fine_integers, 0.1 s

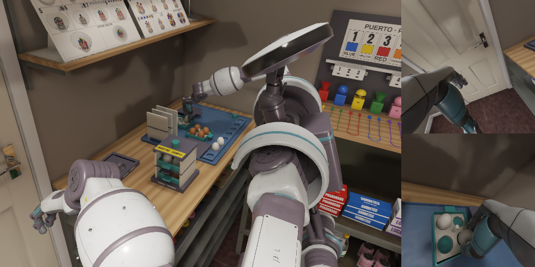R 631 -765 54, 0 -1 -100, 66 -75 1, 20, tips 22 28 153, 23 83 155, 9 55 78. L 547 417 304, 1 0 -100, -100 -1 -1, 119, tips 22 14 152, 30 -130 154, 6 -130 154. Base. Camera 99 837 931, 23 -83 -51, -95 -29 5
63068,-76460,5392,29282,11139,-46,2019,2157,2848,15305,2320,8270,15457,907,5544,7832,54735,41724,30428,-22217,22085,-91,11900,2152,1356,15193,2991,-12965,15358,582,-13018,15446,0,0,0

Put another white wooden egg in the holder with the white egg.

63008,-76441,5039,29282,11127,-34,504,2301,3781,15153,2446,7334,15272,911,5464,7887,54715,41726,30428,-22219,22086,-97,11900,2152,1356,15193,2992,-12965,15358,582,-13018,15446,-5,14,-1
